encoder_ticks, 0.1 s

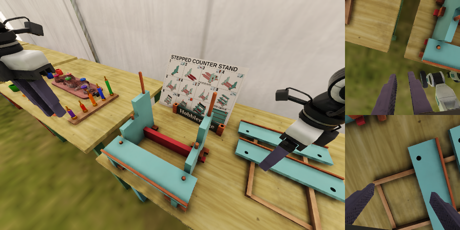R joints 109 72 -104 122 -84 90 13, 371 -319 157, 0 0 -100, 58 -81 0, 114. L joints 106 67 -80 102 -79 113 35, 412 370 283, 0 1 -100, -4 -100 -1, 23. Torso joints 358. Base. Head 3 43. Camera 153 4 532, 72 4 -69, 5 -100 0
3283,2872,861,3433,1098,3073,2199,114,3249,2813,1139,3208,1152,3332,2449,23,358,0,0,2048,2080,2543

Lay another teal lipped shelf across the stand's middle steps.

3306,2881,825,3418,1094,3062,2274,114,3249,2813,1139,3207,1152,3332,2449,23,358,0,0,2048,2081,2543
